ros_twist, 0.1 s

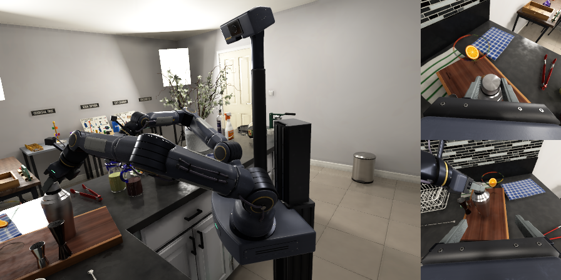R 604 -143 1199, 70 45 -56, 54 -84 0, 110. L 743 5 1161, 71 -21 -68, -28 -96 0, 43. Base. Camera 267 813 1466, -12 -96 -25, -99 14 -8

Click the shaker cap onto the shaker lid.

right_twist: {linear: {x: 0.000, y: 0.000, z: 0.000}, angular: {x: 0.00, y: 0.00, z: 0.00}}
right_gripper: {position: 0.110}
left_twist: {linear: {x: 0.000, y: 0.000, z: 0.000}, angular: {x: 0.00, y: 0.00, z: 0.00}}
left_gripper: {position: 0.034}
cmd_vel: {linear: {x: 0.000, y: 0.000}, angular: {z: 0.00}}
